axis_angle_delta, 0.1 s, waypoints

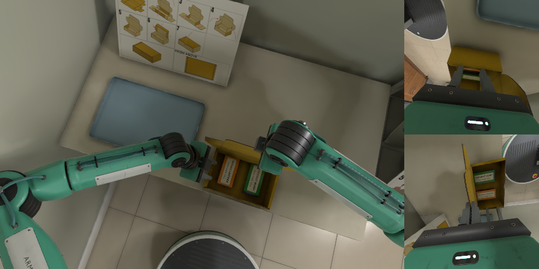R 607 48 1055, 7 1 -100, -100 2 -7, 2. L 536 176 900, 0 -50 -86, 100 -2 0, 40. Base. Camera 443 180 1798, 21 6 -98, 30 -95 1

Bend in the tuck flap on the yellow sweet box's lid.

right position: -1.0 -0.1 -0.7; rotation: -0.04 -1.00 0.00 26.1; gripper: 0.0
left position: -0.1 0.0 -0.3; rotation: 0.97 0.22 0.13 0.3; gripper: 4.0
base: 0.0 0.0 0.0
